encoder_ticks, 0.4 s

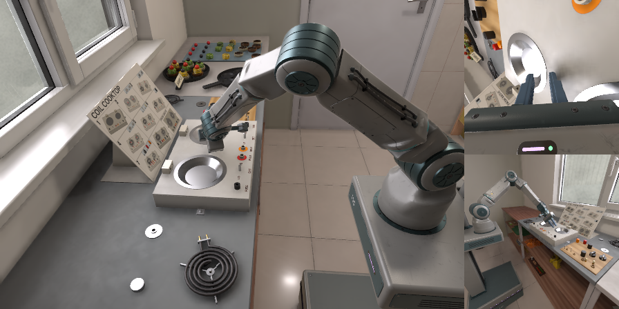R joints -14 47 -38 104 -43 17 12, 604 -274 82, 23 -67 -71, -23 67 -70, 24. Torso joints 483. Base. Camera 422 573 668, 11 -79 -60, -99 -10 -4
1890,2579,1611,3232,1559,2246,2180,24,483,0,0,2048

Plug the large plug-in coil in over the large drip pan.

1884,2578,1609,3236,1559,2247,2184,24,483,0,0,2048
